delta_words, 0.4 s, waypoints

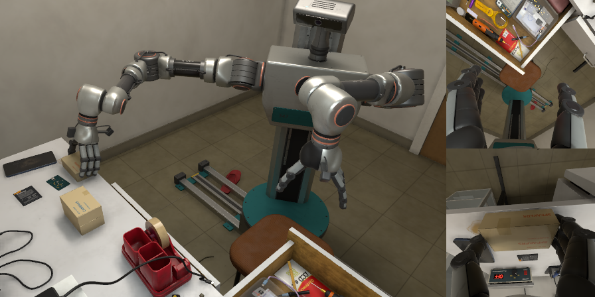R -445 776 968, -25 94 -24, 69 0 -72, 107, tips 0 -64 145, 23 61 147, 0 60 147, -23 60 147. L 242 591 659, 0 100 0, -98 0 20, 126, tips 0 76 145, 23 -74 147, 0 -74 147, -23 -74 147. Base. Camera 804, 3 58 81, 100 -5 0

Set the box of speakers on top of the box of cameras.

R right 1 up 31 near 1 tipaway 0 close 17t500509502i500493501m500493501r500493501 L right 0 B500500500
